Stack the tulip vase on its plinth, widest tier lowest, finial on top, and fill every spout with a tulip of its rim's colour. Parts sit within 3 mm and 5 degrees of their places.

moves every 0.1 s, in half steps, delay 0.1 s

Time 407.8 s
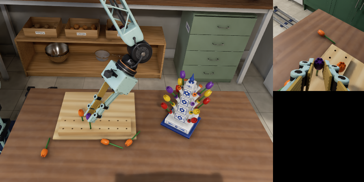C542 R465685418446576465444498583023e443528460

R560440495515486495500
R592446493523476492500
R613452493529468491500
R619456492528464487500
R621458492528460485500
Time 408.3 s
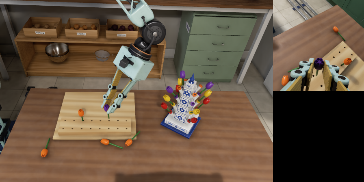C542 R487670417457586472428487568023e438517458

R621460492527456483500
R623464491525452481500
R623466491523450481500
R625468493521448480500
R625468493518448478500
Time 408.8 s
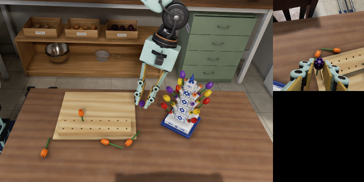C542 R520659415479596480405484527023e438519454

R625468493514448477500
R627470493510450476500
R627474495507452474500
R626476497503454473500
R610486502502462475500
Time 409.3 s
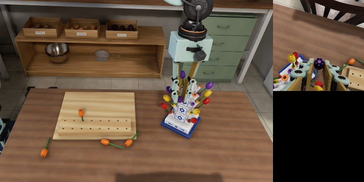C542 R555649414502599487402499479023e442530451

R591498508500470478500
R561514511499482484500
R531522515498492490500
R512516510
R503506504
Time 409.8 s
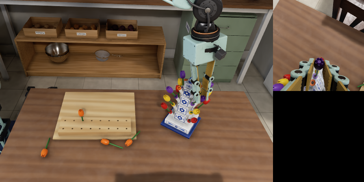C542 R572651417516598489409510461023e447541451

hold
hold
R498504502
R499508506
R500516510
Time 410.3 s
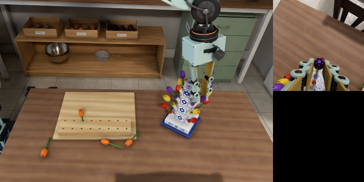C542 R572652417517598489409511461023e446540451

R497522515
R495526517
R497526517
R498518513
R499512506
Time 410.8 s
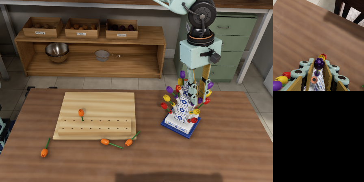C542 R571658421516598489409511461023e447540454

hold
R500502500
hold
hold
R500500500500500500511
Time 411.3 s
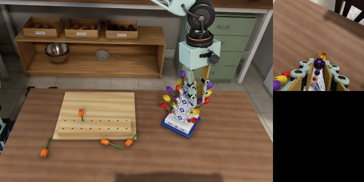C542 R571659422517598489409511461023e447540454

hold
hold
hold
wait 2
R492474501
R480452502504504499500
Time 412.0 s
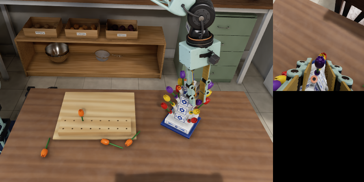C542 R571659422517598489409511461034e447540454

R450446493510512498500
R423468480516522501500
R396490468525532502500
R381508461529540503500
R377528460529544503500
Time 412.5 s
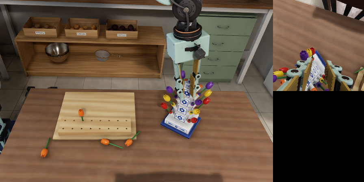C542 R555650418517598496404516477034e436519449

R381544463529546505500
R388558464528546507500
R394570465526546507500
R403582469524546508500
R409592472520544510500
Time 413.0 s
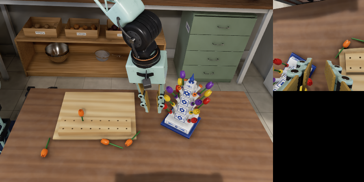C542 R524662408519597512404516524034e423506433

R422602476518540511500
R433606480514534510500
R451598487510524510500
R471584495506514509500
R488564502
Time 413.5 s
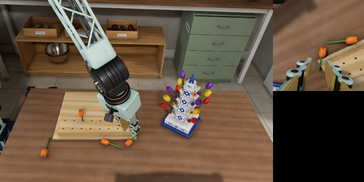C542 R504689402518596521418503558034e423516419

R497546507
R501522506498500502500
R500506502
R500500498500500500500
hold
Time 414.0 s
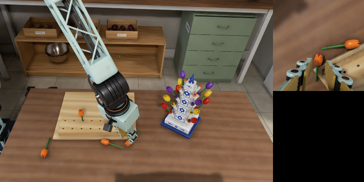C542 R503700403516596521420500560034e427524417

hold
R500518502
R503534504498498500500
R505540505
R505532505
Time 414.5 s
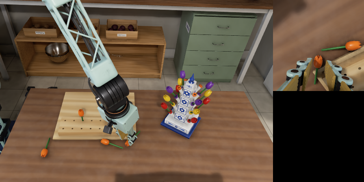C542 R503704403516596521419500559034e428527417

R505526505
R505522505
hold
R500504500
hold
